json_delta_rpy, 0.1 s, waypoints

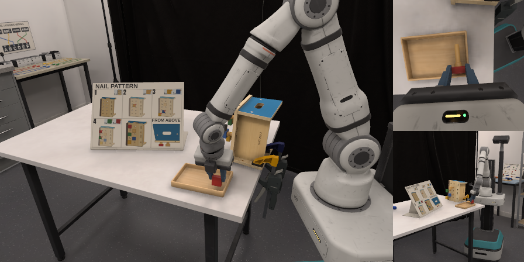R 423 -85 59, -13 -32 -94, -92 39 0, 32. Base. Camera 493 645 570, -1 -91 -43, -100 3 -4

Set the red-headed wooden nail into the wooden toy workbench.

{"arm": {"position": {"x": 2.7, "y": -22.7, "z": 46.9}, "rotation": {"roll": 1.4, "pitch": -1.1, "yaw": -6.0}, "grip": 0.20}, "base": {"forward": -0.7, "left": 0.0, "turn_left": -0.1}}
